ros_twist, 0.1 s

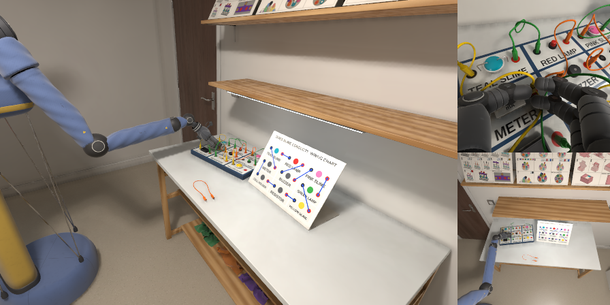R 912 -702 59, 53 -48 -70, -64 -77 5, 0, tips 0 -14 159, 15 10 159, -15 6 158. Base. Camera -238 -1594 691, 74 52 -42, 58 -81 1

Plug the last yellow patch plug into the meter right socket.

twist: {linear: {x: -0.009, y: 0.004, z: -0.001}, angular: {x: 0.64, y: 0.68, z: -0.04}}
gripper: {position: 0.000}
thumb: {thumb_x: 0.000, thumb_y: 0.000, thumb_z: 0.000}
index: {index_x: 0.000, index_y: 0.000, index_z: 0.000}
middle: {middle_x: 0.000, middle_y: 0.000, middle_z: 0.000}
cmd_vel: {linear: {x: 0.000, y: 0.000}, angular: {z: 0.00}}
